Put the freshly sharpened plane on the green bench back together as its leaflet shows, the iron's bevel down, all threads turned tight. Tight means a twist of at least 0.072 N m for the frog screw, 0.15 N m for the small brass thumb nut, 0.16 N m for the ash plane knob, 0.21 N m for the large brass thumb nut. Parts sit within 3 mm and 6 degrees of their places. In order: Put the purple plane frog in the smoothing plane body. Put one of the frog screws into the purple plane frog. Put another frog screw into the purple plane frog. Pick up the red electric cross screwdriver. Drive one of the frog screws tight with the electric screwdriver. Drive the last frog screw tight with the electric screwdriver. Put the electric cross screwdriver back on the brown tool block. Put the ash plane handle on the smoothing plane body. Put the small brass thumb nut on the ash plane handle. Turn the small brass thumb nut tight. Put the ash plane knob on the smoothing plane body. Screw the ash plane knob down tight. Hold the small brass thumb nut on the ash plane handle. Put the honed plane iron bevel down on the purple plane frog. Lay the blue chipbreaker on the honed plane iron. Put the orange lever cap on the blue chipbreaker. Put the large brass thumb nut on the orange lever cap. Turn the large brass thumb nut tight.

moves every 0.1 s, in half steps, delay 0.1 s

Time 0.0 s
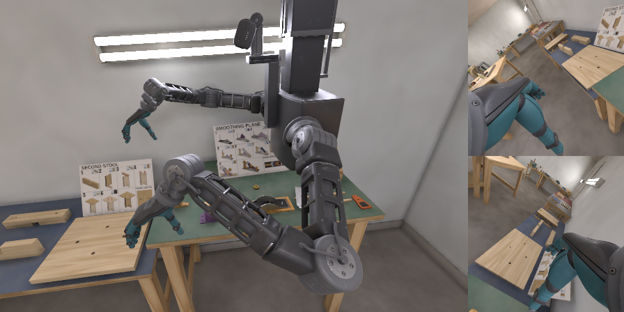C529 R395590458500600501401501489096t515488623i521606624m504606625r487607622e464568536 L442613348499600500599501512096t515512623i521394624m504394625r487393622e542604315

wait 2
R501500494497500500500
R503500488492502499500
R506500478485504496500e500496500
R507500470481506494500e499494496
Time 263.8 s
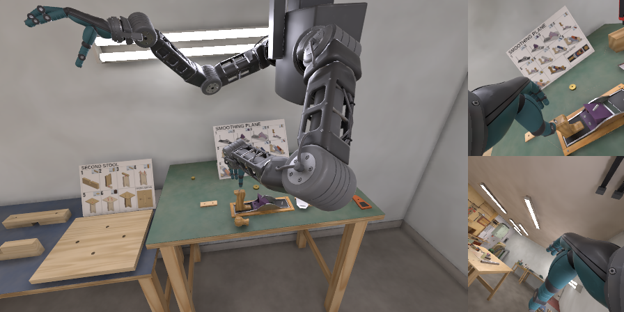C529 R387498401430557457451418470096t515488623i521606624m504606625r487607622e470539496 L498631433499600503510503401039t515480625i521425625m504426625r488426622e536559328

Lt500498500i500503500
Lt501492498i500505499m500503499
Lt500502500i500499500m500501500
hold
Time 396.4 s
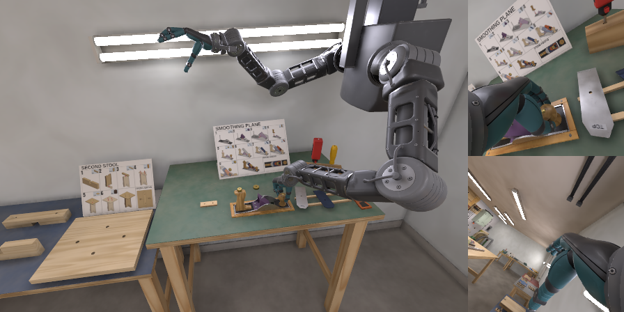C529 R450510446422557473446418481096t515488623i521606624m504606625r487607622e551551522 L546659438500600499527499404033t515477624i524430626m507429625r490457556e592575341

L497498500502586499500e414468525
L497498500502590499500e412474536
L496498501502600499500
L496498501503612498500
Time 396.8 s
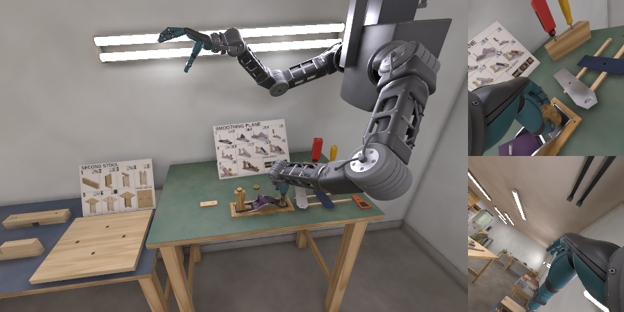C529 R450510446422557473446418481096t515488623i521606624m504606625r487607622e551551522 L546659438499600499467499406033t516477624i524429626m507429625r490457556e575569345

L497498502503618498500e433510581
L498498504502620499500
L500498503502620499500
L500500503502620499500e443500591
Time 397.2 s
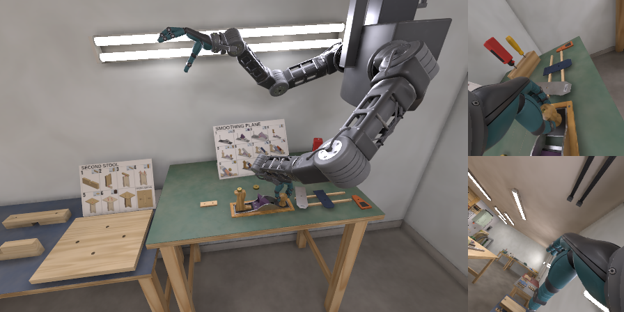C529 R450510446422557473446418481096t515488623i521606624m504606625r487607622e551551522 L546659438500600500409500458033t516477624i524429626m507429625r490457556e562570359

L501500502502620499500
L502500503500620500500
L504500502500620500500e464488575
L504500502500614500500
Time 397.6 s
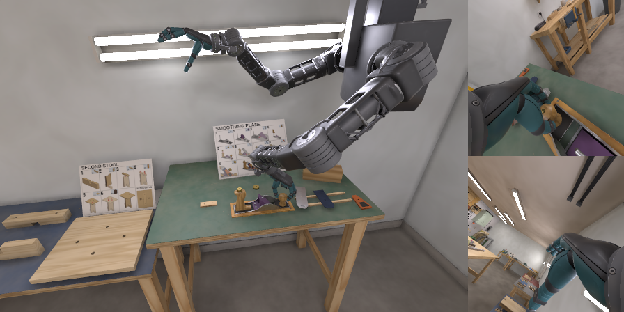C529 R450509446422557473446418481096t515488623i521606624m504606625r487607622e551551522 L546659438500600500408500538033t516477624i524429626m507429625r490457556e553570375

L503500500499578498500
L503500500499536498500
hold
hold
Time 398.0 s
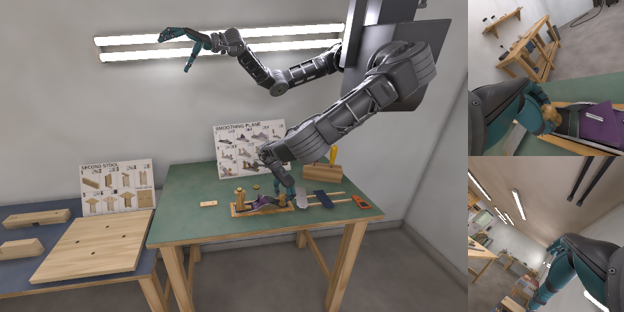C529 R450510446422557473446418481096t515488623i521606624m504606625r487607622e551551522 L546659438500600500434500575033t516478624i524430626m507429625r490457556e549568384

Lt499491498i500506499m499504499
Lt500497500i500502500m500502500
Lt500501500i500499500m500499500
Lt500503500i499497500m500497500
L501500502t500504500i500495500m500495500
Lt499505500i500494500m500495500r500501504
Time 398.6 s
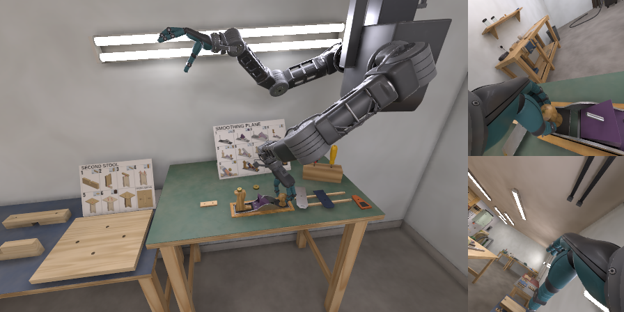C529 R450510446422557473446418481096t515488623i521606624m504606625r487607622e551551522 L547659438500600500434500575037t516480625i524428626m506428626r490457556e549568384

Lt499503500r500501505
Lt499501500r500501506
L500500500500496500500i500500499r500501505
L498500501498460501500r500501505
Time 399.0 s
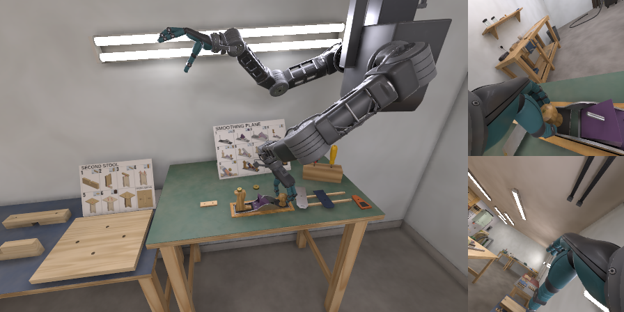C529 R450510446422557473446418481096t515488623i521606624m504606625r487607622e551551522 L547659438500600500434500575046t515484625i524422626m506423626r490459561e549568384

L498500501498416501500
L496500498498388501500e525510441
L496500498500382500500
L497498500500382500500
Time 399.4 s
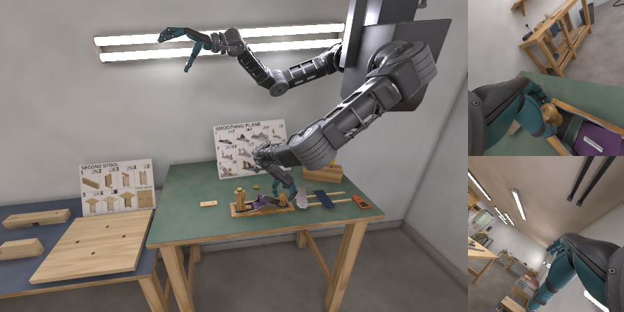C529 R450510446422557473446418481096t515488623i521606624m504606625r487607622e551551522 L546659438500600499407500536046t515484625i524423625m506423626r490460566e552570377

L500498500499382498500
L499498498497382500500e552498413
L499500498498382501500
L499500498500382503500
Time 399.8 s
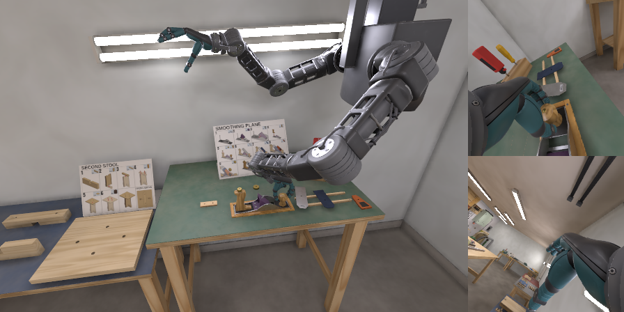C529 R450510446422557473446418481096t515488623i521606624m504606625r487607622e551551522 L546659438500600499410500456046t515484625i524423625m506423626r490460566e561571361

L500500497500384500500
L500500497500390500500
L500500500500400503500e563494447
L502498503501408502500e578516461
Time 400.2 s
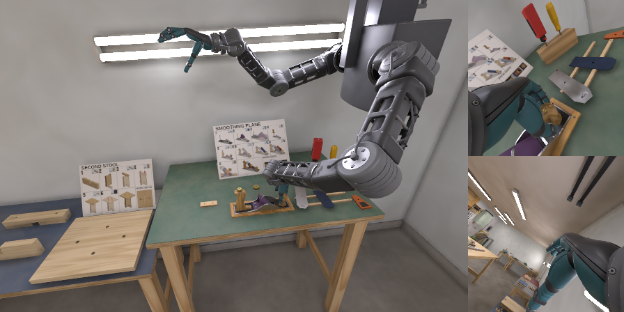C529 R450510446422557473446418481096t515488623i521606624m504606625r487607622e551551522 L546659438501600498469499405046t515484625i524423625m506423626r490460566e573569346

L505498504501414502500e596538475
L504500499500418503500
L503500500500416503500e601548501
L501498504500412503500
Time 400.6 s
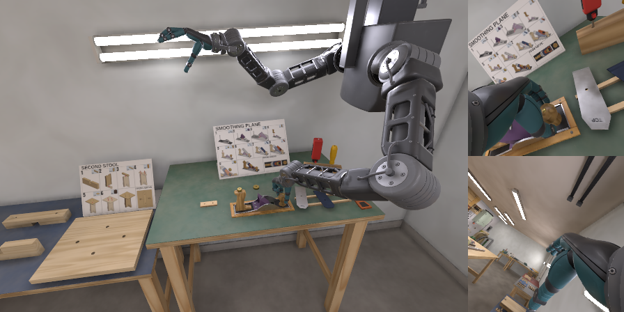C529 R450510446422557473446418481096t515488623i521606624m504606625r487607622e551551522 L546659438501600499530499404046t515484625i524423625m506423626r490460566e590574341

L502500506498408501500
L501500504497398502500
L498500501498388504500
L500500500498382504500
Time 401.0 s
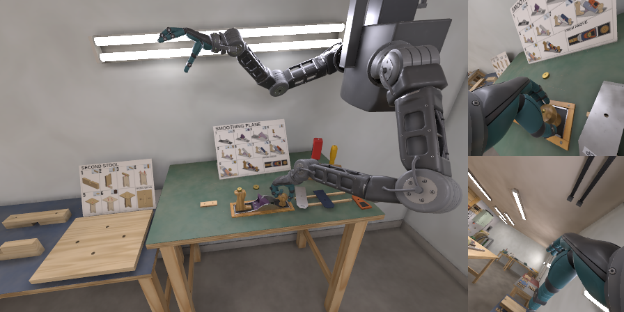C529 R450510446422557473446418481096t515488623i521606624m504606625r487607622e551551522 L546659438502600500581499441046t515484625i524423625m506423626r490460566e612587348

L500500500497388502500
L500498500497426502500
L500498500497468502500
hold
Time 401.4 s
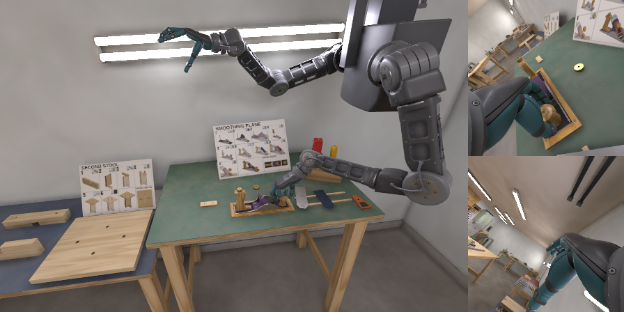C529 R450510446422557473446418481096t515488623i521606624m504606625r487607622e551551522 L547659438501600501600499509046t515484625i524423625m506423626r490460566e633598371

hold
hold
hold
Lt500494500i500505501m500506500
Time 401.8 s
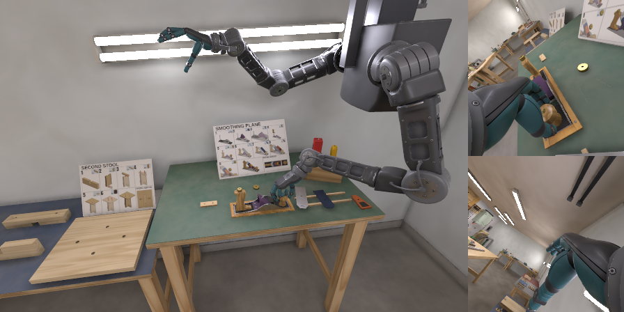C529 R450510446422557473446418481096t515488623i521606624m504606625r487607622e551551522 L547659437500600500599500512046t515484625i524423625m506423626r490460566e634599373

Li500510501
Lt500494500i500505500m500506500
Lt500499499i500503499
Lt501494499i499503499m500502499
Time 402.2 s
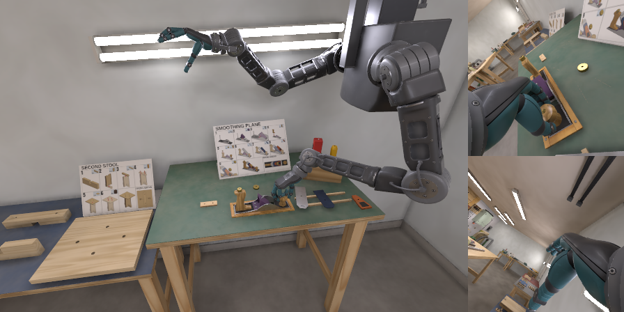C529 R450510446422557473446418481096t515488623i521606624m504606625r487607622e551551522 L547659437500600500599500511036t515480625i524429626m506429626r490460566e634599373

Lt501490498i499506499m500504498r500500497
Lt501487498i499507499m500505498
Lr500500497
L498498501500508500500t501487498r500500497
L498498501500546500500e463482438
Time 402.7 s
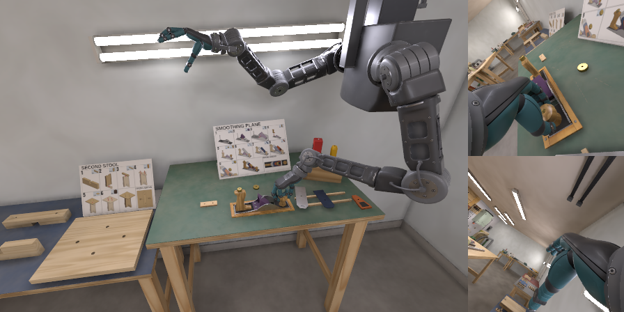C529 R450510446422557473446418481096t515488623i521606624m504606625r487607622e551551522 L547659437500600500599500511034t515479624i524430626m506429625r490459563e634599373

L498498501500588500500m500505499r500499497
L499498498502612499500
L499498498503616498500r500499497
L499498498503608498500
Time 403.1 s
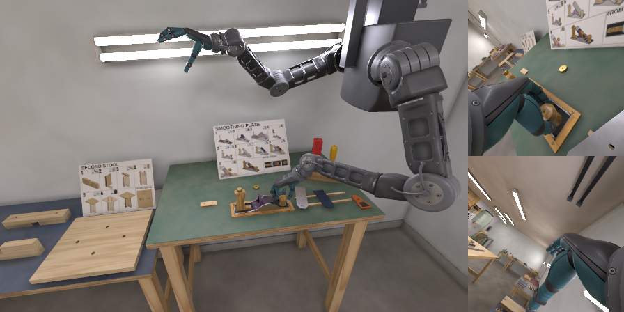C529 R450510446422557473446418481096t515488623i521606624m504606625r487607622e551551522 L546659438500600499593500462034t515479625i524430626m506429625r490459559e622592355

L499498498503600498500
L499498498502592499500t499488497i499507498m500506498r500499498
L498498497502586499500
L498498497503584498500
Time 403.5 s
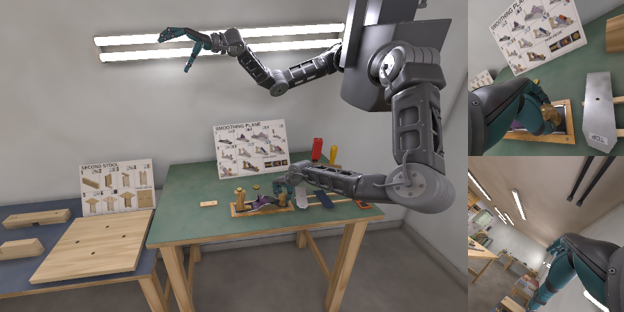C529 R450509446422557473446418481096t515488623i521606624m504606625r487607622e551551522 L546660438500600499545499411034t516478625i524429626m506429625r490458557e596578342

L497496500503586498500e411464515
L498496501503590498500e408466527
L497496502502596499500e413478541
L497496502502606499500
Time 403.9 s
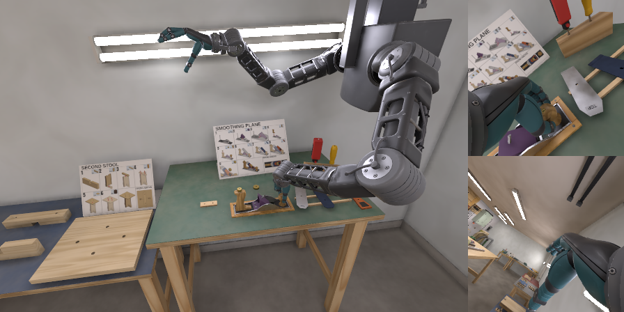C529 R450510446422557473446418481096t515488623i521606624m504606625r487607622e551551522 L546660438500600499487499401034t515478624i524429626m506429625r490457556e578570344

L498496501502616499500
L500496503503620498500e431508582
L500496503502620499500
L500496503502620499500
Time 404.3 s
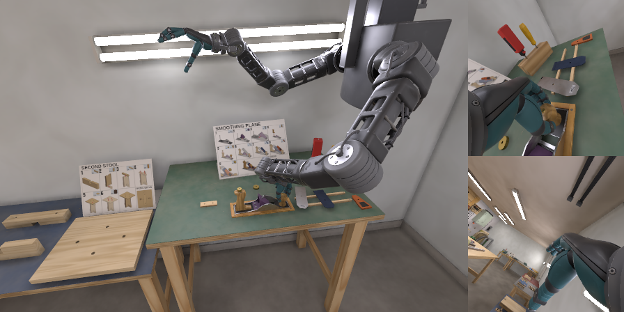C529 R450510446422557473446418481096t515488623i521606624m504606625r487607622e551551522 L546660438499600500422499438034t515478624i524429625m506429625r490457556e565571356

L501498504502620499500
L502498503500620497500e451492587
L504498502499618498500
L503498500500618500500
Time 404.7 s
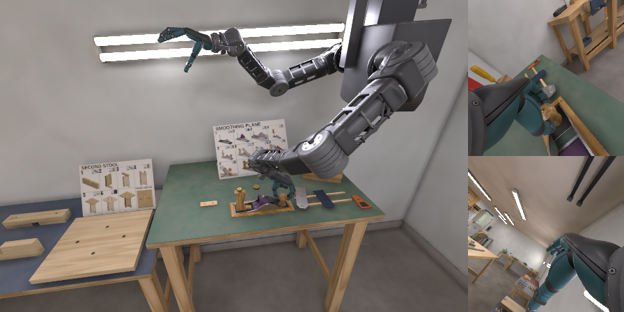C529 R450510446422557473446418481096t515488623i521606624m504606625r487607622e551551522 L546660438500600501401500515034t515478624i524429625m506429625r490457556e554571373

L503498500500606500500
L503498500499566498500
hold
hold
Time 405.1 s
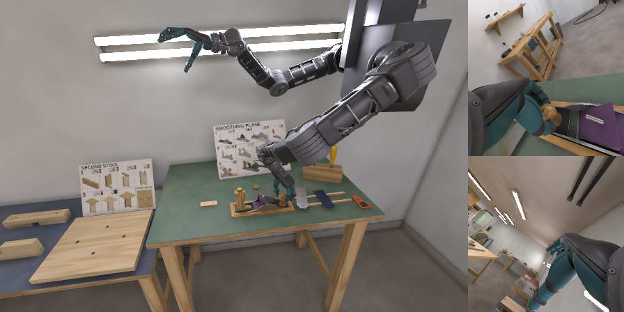C529 R450510446422557473446418481096t515488623i521606624m504606625r487607622e551551522 L546660438500600500432500573034t515479624i524430625m506430625r490457556e549568383

Lt499490498i500506499m500505498
Lt499495499i500503499m500502499
Lt500501500i500499500m500499500
L501498502500502500500t500502500i499497500m500497500
Lt500504500i499495500m500495500
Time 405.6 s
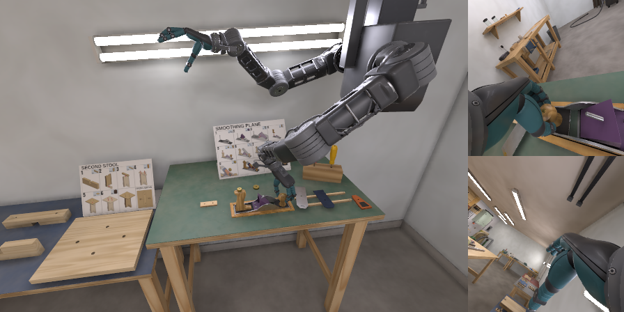C529 R450510446422557473446418481096t515488623i521606624m504606625r487607622e551551522 L546659438500600500433500574037t515480624i524429625m506429625r490457556e549569384

Li500496500
Lt500502500i500497500m500496500r500501502
Li500498500m500498500r500501505
L499500498500498500500r500501505
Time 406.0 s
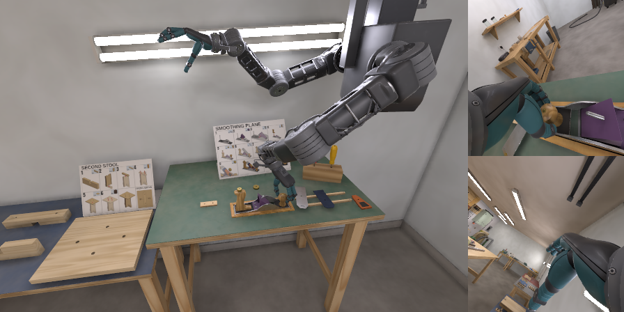C529 R450510446422557473446418481096t515488623i521606624m504606625r487607622e551551522 L547659438500600500434500575045t515483624i524424625m506424625r490458557e549568384

L500500500500466500500r500501506e503500488
L498500501498424501500r500501505
L497498500498392501500r500501504
L499500498497384500500
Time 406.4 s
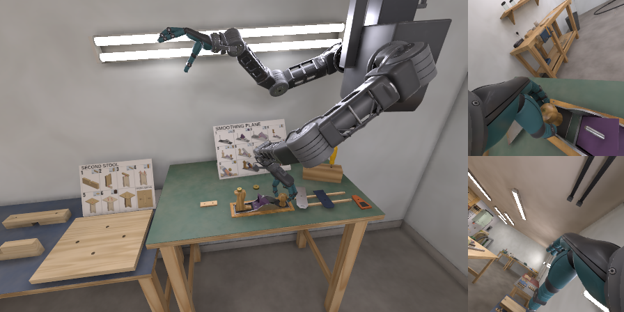C529 R450510446422557473446418481096t515488623i521606624m504606625r487607622e551551522 L546659439500600500413500549046t515484624i523423625m506423625r490459564e550569381

L498500497497382500500e539508423
L497500500500382500500r500500501
L496498498500382500500
L500498497500384500500e558494411
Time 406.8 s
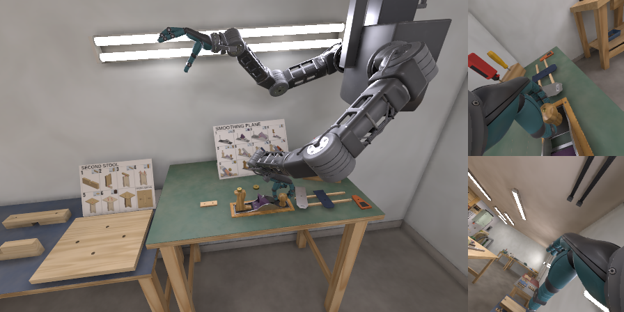C529 R450509446422557473446418481096t515488623i521606624m504606625r487607622e551551522 L546659438500600499405500469046t515484624i523423625m506423625r490460566e558571367

L500500500498382501500
L499500498498382501500
L500500497500390500500
L503498498501402502500e567498447
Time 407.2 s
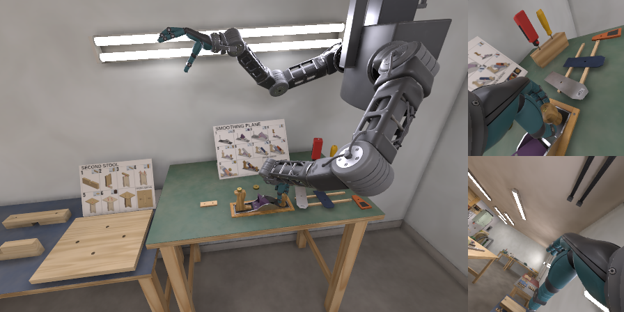C529 R450510446422557473446418481096t515488623i521606624m504606625r487607622e551551522 L546659438501600499457499410046t515484624i523423625m506423625r490460566e570570350

L503498500500410503500e583518460
L504500502500414503500e594536475
L504502502500418503500
L503500500500418503500e593542497
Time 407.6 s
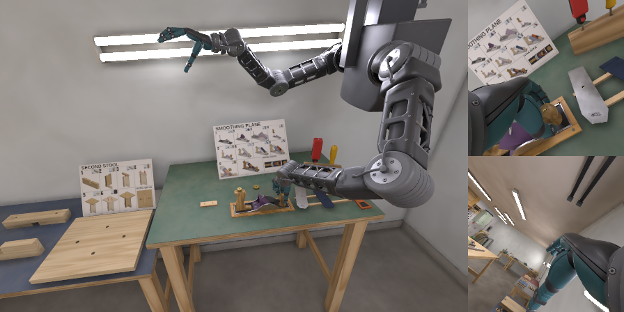C529 R450510446422557473446418481096t515488623i521606624m504606625r487607622e551551522 L546659438501600499519499402046t515484624i523423625m506423625r490460566e585572342

L501500502500414503500
L502500503498410501500
L501500504498402501500
L500500503497390502500
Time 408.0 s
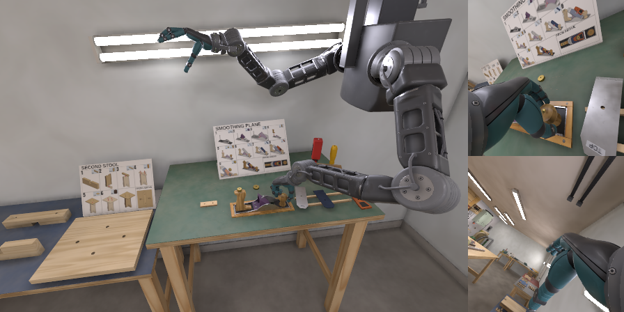C529 R450510446422557473446418481096t515488623i521606624m504606625r487607622e551551522 L546659438501600500572499430046t515484624i523423625m506423625r490460566e604582344

L501500502497382502500
L503500500497382502500
L499500498495414504500
L500500500497458502500
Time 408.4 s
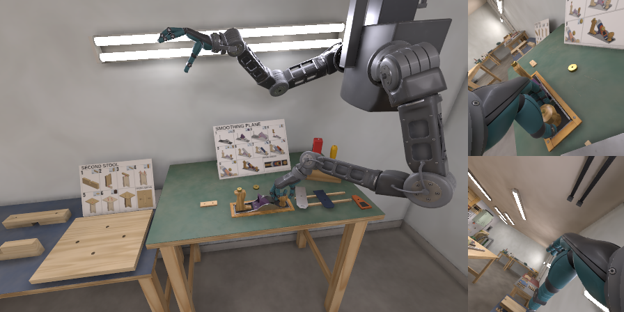C529 R450510446423557473446418481096t515488623i521606624m504606625r487607622e551551522 L547659438501600501600499502046t515484624i523423625m506423625r490460566e630596365

hold
hold
hold
hold
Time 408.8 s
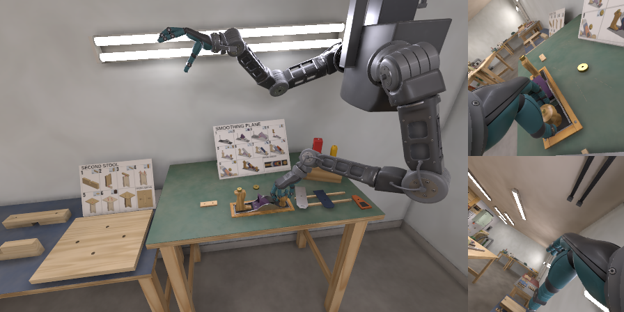C529 R450510446422557473446418481096t515488623i521606624m504606625r487607622e551551522 L547659438500600500599500511046t515484624i523423625m506423625r490460566e634599373

Lt500498500i500502500m500502500
Lt500496500i500504500m500504500
Lt500495500i500502500m500502500r500500499
Lt500496500i500505500m500505500r501500500
Lt500501500i500505500m500505500
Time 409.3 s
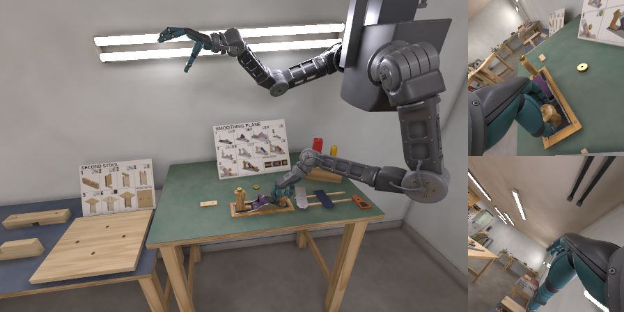C529 R450510446422557473446418481096t515488623i521606624m504606625r487607622e551551522 L547659438500600500599500511040t515481624i523426625m506426625r490460566e634599373

Li500505500m500505500
Lt500498500i500501500m500501500
Lt500492499i500501499m500501499r499500499
Lt501487498i500503499m500503498r499500497
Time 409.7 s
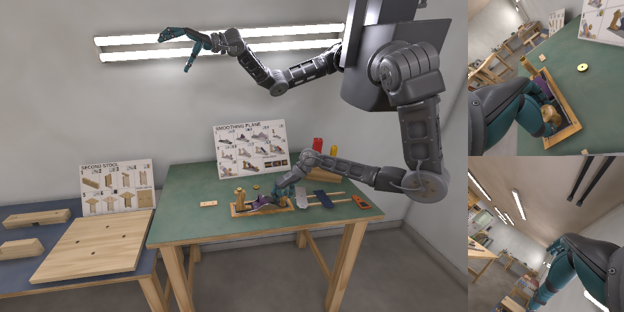C529 R450510446422557473446418481096t515488623i521606624m504606625r487607622e551551522 L546659438500600500599500511037t515482624i524430626m506430626r491460566e634599373

Lt501487498i499505499m500505498
Li499506499m500506498r500500497
Lr500500497
Lt500490498
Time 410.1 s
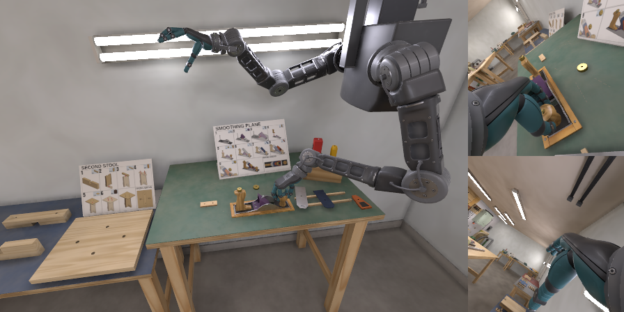C529 R450510446422557473446418481096t515488623i521606624m504606625r487607622e551551522 L547659438500600500599500511035t515479624i524430625m506429625r490460563e634599373

L499498498500532500500t500492499i500504499m500504499r500499497
L499498498500576500500e437468397
L499498498500608500500m500505499r500499497
L499498498502618499500t500490498i499505499
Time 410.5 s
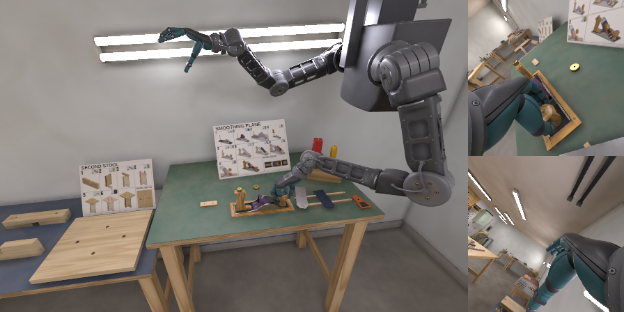C529 R450510446422557473446418481096t515488623i521606624m504606625r487607622e551551522 L547659438500600500599500488035t515479624i524430625m506429625r490459559e629596364

L499498498502612499500t500488498m500505499r500499498
L498498497503602498500
L498498497503594498500m500506498r500499499
L498498497503588498500t499489498
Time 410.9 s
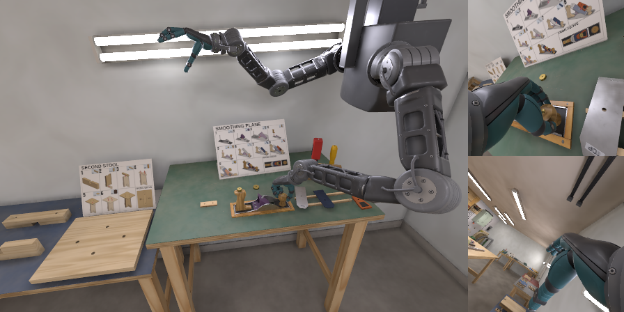C529 R450510446422557473446418481096t515488623i521606624m504606625r487607622e551551522 L546660438500600499563499422035t516479624i524430625m506429625r490458557e604583344

L496498498503584498500
L496498498502586499500e408460511
L497498500502590499500e410466523
L496496501502594499500e412474536
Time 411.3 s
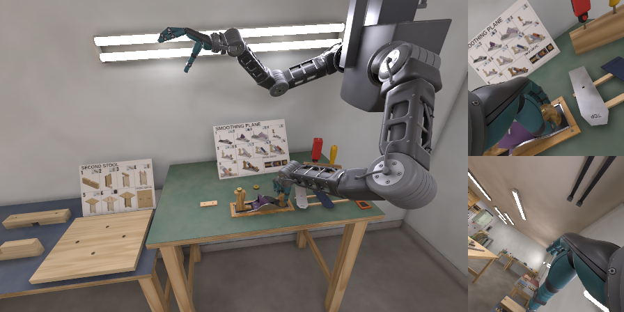C529 R450510446422557473446418481096t515488623i521606624m504606625r487607622e551551522 L546660438500600499507499400034t516478624i524429625m506429625r490457556e584572342

L496498501503602498500
L497498502503612498500
L497498502503618498500e432508579
L498498504502620499500
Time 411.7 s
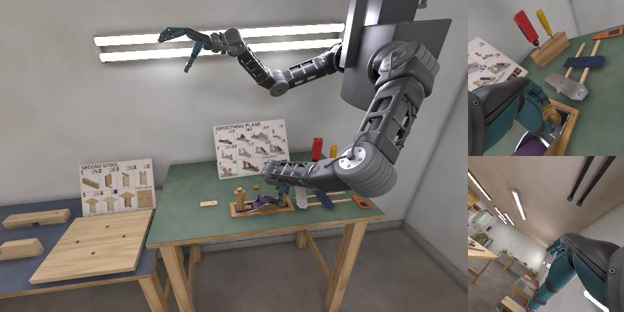C529 R450510446422557473446418481096t515488623i521606624m504606625r487607622e551551522 L546660438500600499441499419034t516478624i524429625m506429625r490457556e569570351

L500498503502620499500
L501498504502618499500
L502498503502618499500e449492586
L502498503500620500500
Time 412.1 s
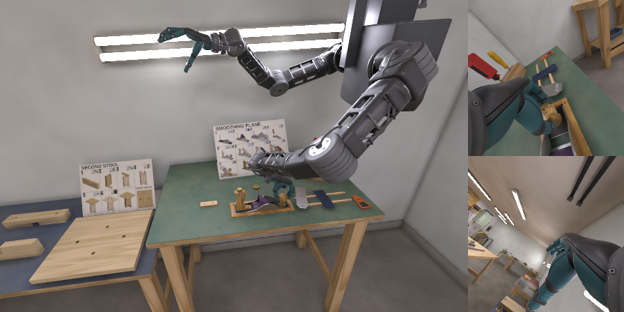C529 R450510446422557473446418481096t515488623i521606624m504606625r487607622e551551522 L546660438500600500401500488034t516478624i524429625m506429625r490457556e557571368

L503498500500620500500t497490498i499506499
L503498500499614498500
L503498500499578498500
L501498502499536498500
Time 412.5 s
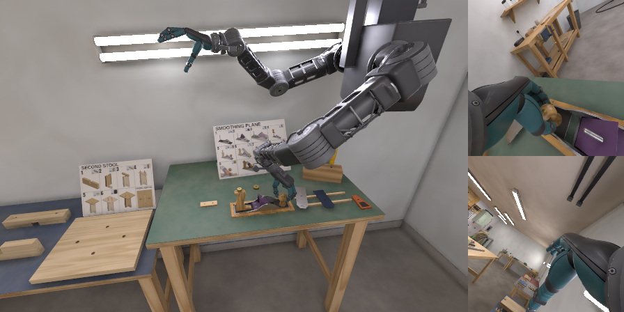C529 R450510446422557473446418481096t515488623i521606624m504606625r487607622e551551522 L546660438500600500423500563034t515479624i523430625m506430625r490457556e550569382

L503498500
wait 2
Lt500494499i500503499m500503499
Lt500499500i500501500m500501500
Lt500502500i500498500m500498500
Lt500504500i500496500m500496500
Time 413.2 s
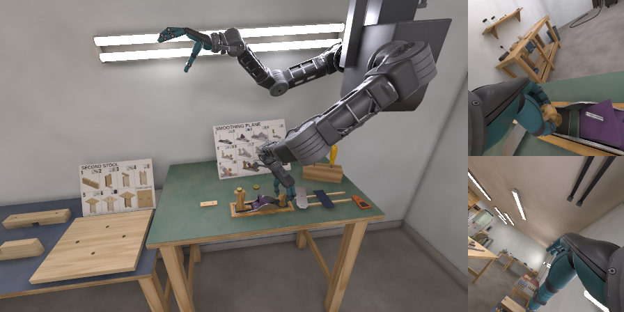C529 R450510446422557473446418481096t515488623i521606624m504606625r487607622e551551522 L546659438500600500434500575035t515480625i524429625m506430625r490457556e549569384

Lt500504500i500495500m500495500
hold
Lt500501500m500497500r500502504
Lt500499500i500499500r500502506
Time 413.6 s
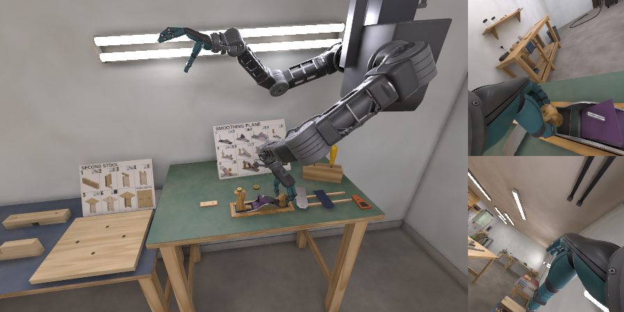C529 R450510446422557473446418481096t515488623i521606624m504606625r487607622e551551522 L547659438500600500434501575045t515484625i524424625m506425625r490457556e549569384

L498500501500480500500r500502507e501498494
L498502501498436501500r500501505
L497502500498400501500r500500504
L499502498498384501500
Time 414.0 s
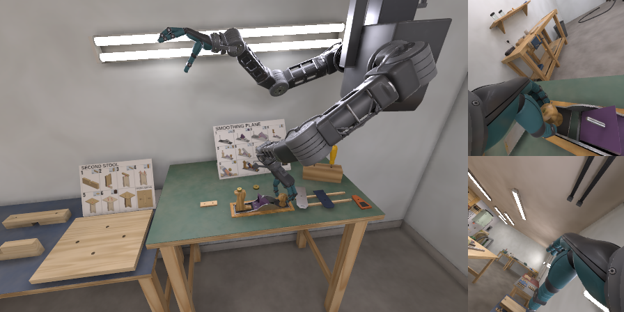C529 R450510446422557473446418481096t515488623i521606624m504606625r487607622e551551522 L546659439500600500421500562045t515483625i524424625m506423625r490460564e550569382

L497500500498382501500e535508426
L497500500500382500500
L496500498500382500500
L499502498500382500500
